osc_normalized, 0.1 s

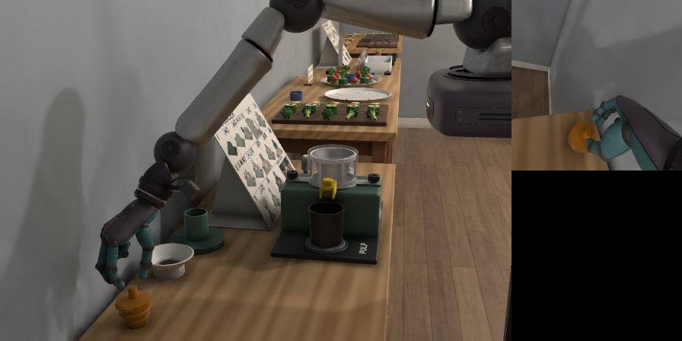R 663 327 96, 0 0 -100, 66 75 0, 31, tips 15 24 124, 24 70 125, 6 70 125, -10 40 66, -21 39 60. Base. Camera 198 1226 603, 23 -92 -30, -97 -24 -3

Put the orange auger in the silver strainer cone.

[-0.001, 0.002, -0.034, 0.000, 0.000, 0.000, 0.35, 0.000, 0.000, 0.000, 0.000, 0.000, 0.000, 0.000, 0.000, 0.000, 0.000, 0.000, 0.000, 0.000, 0.000, 0.000, 0.000, 0.000, 0.000]
